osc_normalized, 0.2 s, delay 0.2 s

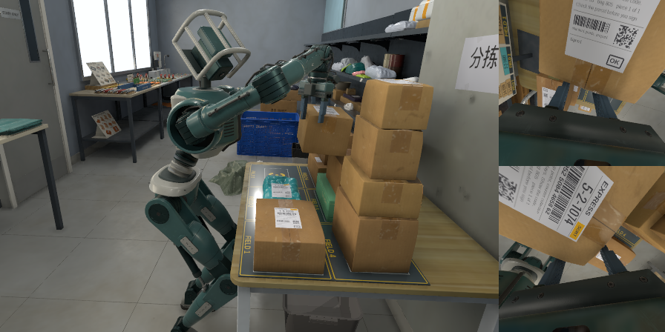R 429 -80 1091, -4 -5 -100, 79 -62 -1, 65. L 472 127 1094, 16 7 -99, -98 -12 -17, 44. Base. Camera 375 -1217 1307, -13 93 -34, 99 15 3

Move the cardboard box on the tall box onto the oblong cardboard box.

[0.217, -0.014, -0.007, -0.001, -0.001, -0.007, -0.07, 0.216, -0.023, -0.013, 0.000, -0.006, -0.006, 0.20, 0.000, 0.000, 0.000]
